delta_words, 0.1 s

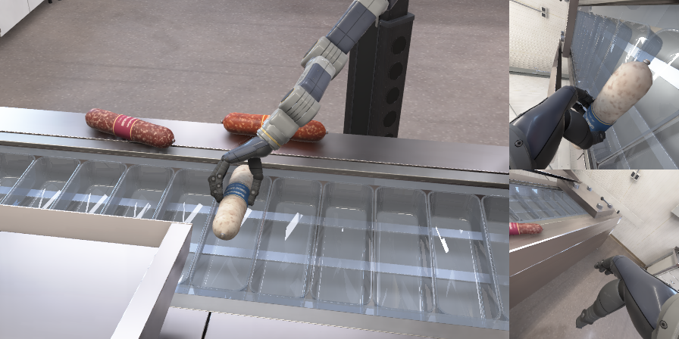R -236 664 1901, 1 99 -16, -98 -2 -19, 96, tips 15 -12 123, 21 106 124, 4 106 125, -13 107 122, -28 104 102. L -44 861 1132, -12 83 -54, 99 3 -16, 50, tips 14 -16 124, 21 -80 126, 4 -81 126, -12 -76 121, -28 -77 109. Camera 1811, 0 57 82, 100 1 0

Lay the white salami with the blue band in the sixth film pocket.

R right 0 tipaway 0 L up 2 away 1 tipaway 0 close 15t501458485i499523495m500515497r500506499l500500500
